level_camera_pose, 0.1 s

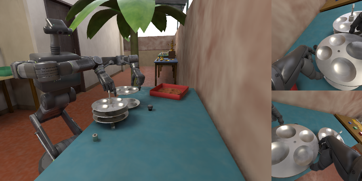R -162 288 896, 17 98 12, 56 0 -83, 53, tips 11 0 124, 14 93 125, 6 44 73, -10 41 65, -21 40 58. L -10 287 1000, -17 98 -12, -56 0 83, 51, tips 12 -3 124, 13 -94 125, 6 -44 73, -10 -40 65, -21 -40 58. Base. Camera 407, -1 30 96, 100 3 0
R459572474517598512556500417053t500500500i500500500m500500500r500500500l500500500 L498572500483598488444500583051t500500500i500500500m500500500r500500500l500500500 B500500500

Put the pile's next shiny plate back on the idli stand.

R458560468517598512557500418050t504502501i502499501m499500501 L495560494483598488443500582048t502499500i502503500
